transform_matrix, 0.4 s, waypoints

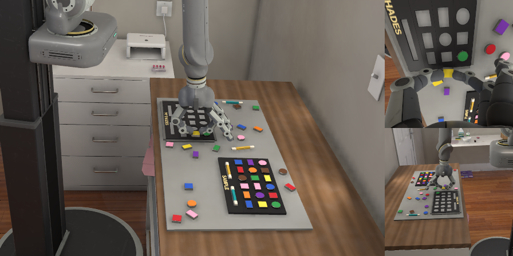R 461 -8 41, 9 1 -100, 99 8 9, 16, tips 0 -22 158, 30 108 169, 0 17 160, -30 108 170. Base. Camera 517 -1406 899, -4 86 -52, 99 10 8
matrix: -0.082 0.992 0.092 0.461 0.997 0.082 0.008 -0.008 0.000 0.093 -0.996 0.041; gripper: 0.016; thumb: 0.000 -0.022 0.158; index: 0.030 0.108 0.169; middle: 0.000 0.017 0.160; ring: -0.030 0.108 0.170
base: 0.000 0.000 0.000

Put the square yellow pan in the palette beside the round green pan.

matrix: -0.188 0.978 0.093 0.456 0.982 0.187 0.016 0.022 -0.001 0.094 -0.996 0.029; gripper: 0.002; thumb: 0.000 -0.021 0.157; middle: 0.000 0.014 0.159
